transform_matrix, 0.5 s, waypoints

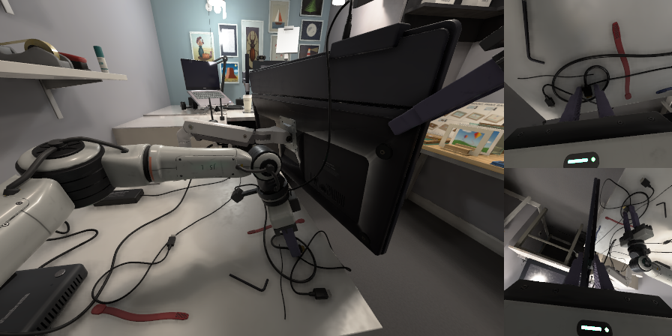R 459 -201 352, 72 21 -66, -42 89 -18, 24. L 487 -60 20, 4 -34 -94, 99 14 0, 30. Base. Head 7 26. Camera 161 11 402, 89 11 -44, 12 -99 0
right matrix: -0.551 -0.420 0.721 0.459 -0.409 0.889 0.205 -0.201 -0.727 -0.182 -0.662 0.352; gripper: 0.024
left matrix: -0.137 0.990 0.045 0.487 0.931 0.144 -0.337 -0.060 -0.339 -0.004 -0.941 0.020; gripper: 0.030
base: 0.000 0.000 0.000
head: 0.122 0.451

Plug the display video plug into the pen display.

right matrix: -0.549 -0.420 0.722 0.459 -0.410 0.889 0.205 -0.201 -0.728 -0.184 -0.661 0.352; gripper: 0.000
left matrix: -0.137 0.990 0.047 0.487 0.927 0.144 -0.345 -0.061 -0.348 -0.004 -0.937 0.020; gripper: 0.000
